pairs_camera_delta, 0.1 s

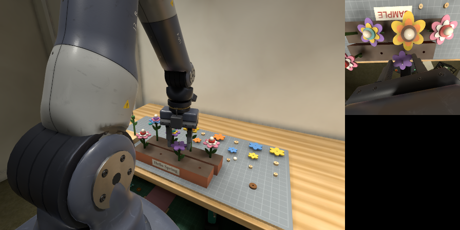R 22 95 553, 1 92 39, 96 10 -25, 52. Base. Camera 421, -1 -92 -39

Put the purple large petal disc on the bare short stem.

position x=+0 y=+2 z=+1 rotation rx=+0.1 ry=+0.0 rz=+0.0 grip=-6
